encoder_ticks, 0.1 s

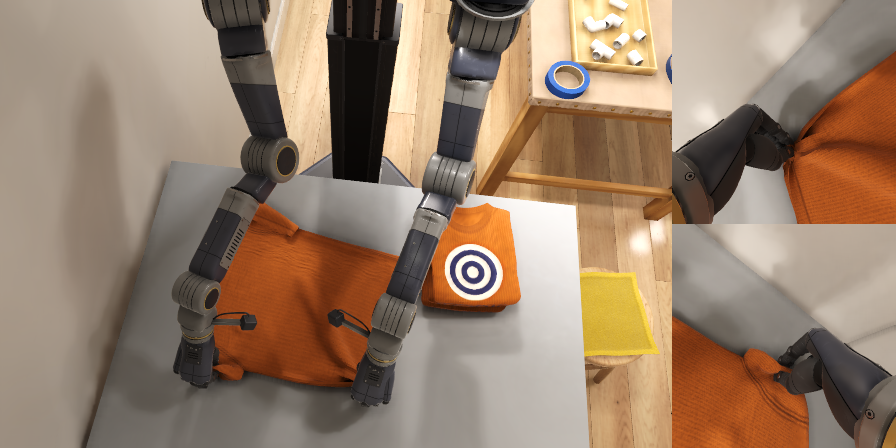R joints -15 40 40 50 -15 -47 -15, 654 -234 796, 0 0 -100, 100 -8 0, 0, tips 15 36 125, 21 51 126, 8 52 126, -12 47 122, -28 49 109. L joints -3 37 -18 49 7 -48 7, 646 86 796, 0 -1 -100, -98 18 0, 0, tips 15 -37 124, 21 -52 126, 3 -49 125, -12 -47 122, -28 -49 109. Torso joints 639. Base. Camera 739 56 1890, -38 -6 -92, -13 99 -1
1883,2499,2504,2622,1875,1512,1876,0,15,36,125,21,51,126,8,52,126,-12,47,122,-28,49,109,2019,2473,1848,2605,2123,1503,2131,0,15,-37,124,21,-52,126,3,-49,125,-12,-47,122,-28,-49,109,639,0,0,2048

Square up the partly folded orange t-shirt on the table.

1880,2495,2504,2629,1877,1509,1875,0,22,82,97,18,25,111,5,39,117,-12,47,122,-27,49,109,2019,2470,1848,2606,2122,1502,2130,0,22,-82,98,18,-23,111,5,-37,118,-12,-47,122,-28,-48,109,639,0,0,2048
